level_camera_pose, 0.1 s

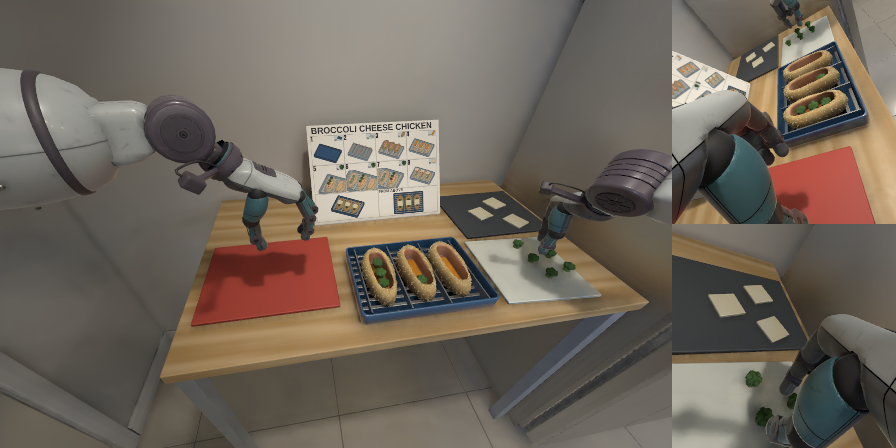R 518 428 480, 0 100 0, 52 0 85, 14, tips 22 34 153, 23 83 155, 8 54 93. L -106 339 396, -1 100 -1, -90 -1 -43, 67, tips 22 -14 153, 30 -101 155, 6 -102 155. Base. Camera 1368, 0 61 79, 100 0 0
R629607370500600500552500585014t500500500i500500500m500500500 L474585349499600499410499457067t500500500i500500500m500500500 B500500500

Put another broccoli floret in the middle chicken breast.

R629613370501600500552500585023t500494500i499505500 L474585349499600499410499457068m500499500
